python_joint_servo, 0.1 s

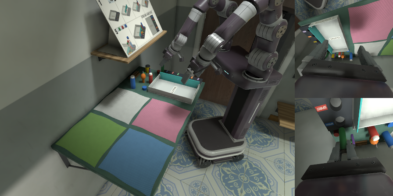R joints -13 12 39 97 -66 26 110, 492 -180 107, 40 -31 -86, 62 79 0, 21. L joints 12 12 10 109 30 48 -96, 441 188 215, 16 -34 -93, 90 45 -1, 94. Torso joints 662. Base. Camera 794 890 704, -13 -76 -64, -98 18 -1
right.servo_j([-0.227, 0.212, 0.682, 1.697, -1.150, 0.449, 1.926])
right.gripper.move(0.021)
left.servo_j([0.215, 0.210, 0.166, 1.911, 0.518, 0.829, -1.673])
left.gripper.move(0.094)
torso.move(0.662)
base.move(0.000, 0.000, 0.000)

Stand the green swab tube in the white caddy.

right.servo_j([-0.303, 0.152, 0.726, 1.749, -1.174, 0.469, 2.027])
right.gripper.move(0.017)
left.servo_j([0.215, 0.213, 0.171, 1.913, 0.522, 0.820, -1.679])
torso.move(0.665)
